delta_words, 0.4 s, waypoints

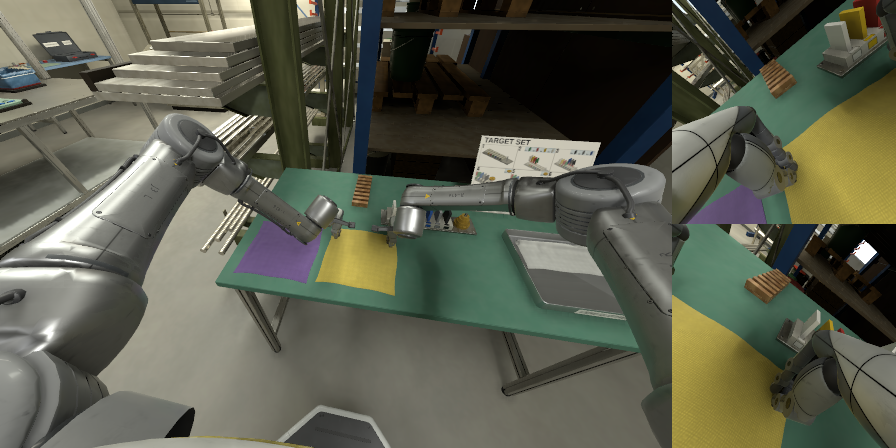R 202 619 542, 0 100 2, 21 -2 98, 0, tips 17 38 133, 26 51 135, 7 52 134, -11 43 71. L 2 619 584, 0 100 2, -22 2 -98, 0, tips 17 -38 134, 24 -48 133, 6 -47 133, -11 -44 68. Base. Head 10 44. Camera 635, 0 70 72, 100 0 0

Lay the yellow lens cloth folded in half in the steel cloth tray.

R up 1 near 1 ccw 1t501513497i498494498m499495497r500500498 L up 2 near 1 ccw 1t501487496i499502499m500503498r500499495 B500500500 E500501
